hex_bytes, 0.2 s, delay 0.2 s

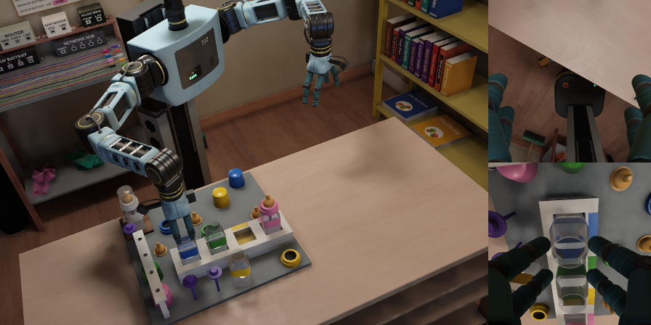R -270 946 869, 1 100 0, -31 0 95, 34, tips 18 -25 131, 19 25 131, -19 25 131, -19 -25 131. L 145 854 1325, 0 100 0, -60 0 -80, 112, tips 19 66 131, 19 -66 131, -19 -66 131, -19 66 131. Base. Camera 1107, -7 64 76, 99 11 0

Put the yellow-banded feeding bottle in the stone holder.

7FB7FA7FC800800800B0B800800800800800800800800800800800800800800800800800800000800800800800800800800800800800800800800800800
